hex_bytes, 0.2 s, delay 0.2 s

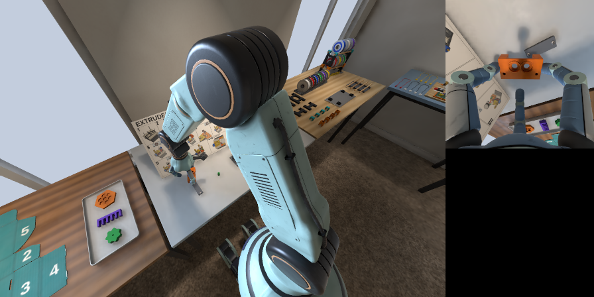R -165 606 339, -2 100 0, -36 -1 -93, 65, tips 0 -44 147, 38 25 147, -28 16 145. Base. Head -36 51. Camera 1463, 0 78 63, 100 0 0

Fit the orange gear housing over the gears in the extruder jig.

8E7568768802803B129E48007D78018278198007D1810806800800800800800
